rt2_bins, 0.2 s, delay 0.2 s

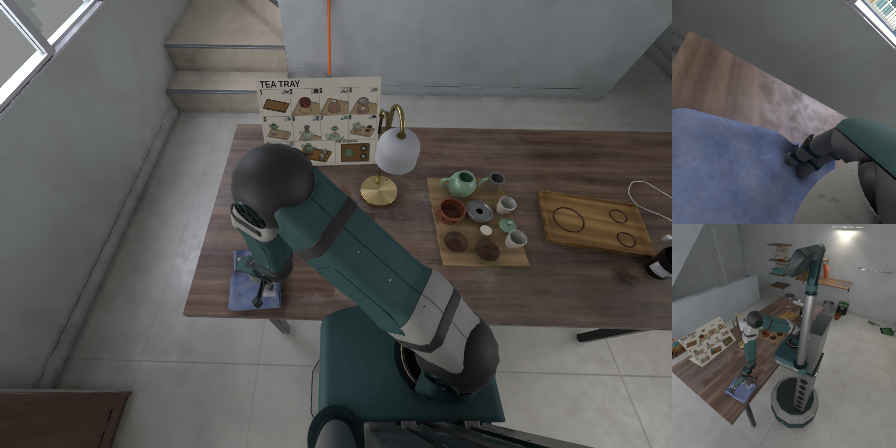R 296 410 24, -1 -2 -100, 52 85 -2, 96, tips 19 -8 122, 21 107 124, 3 107 125. Base. Head 0 60. Camera 6 172 848, 50 0 -87, 0 -100 0

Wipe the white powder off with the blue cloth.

0 107 160 128 128 128 142 0 127 128 128 128 127 128 128 128 128 128 128 128 128 128
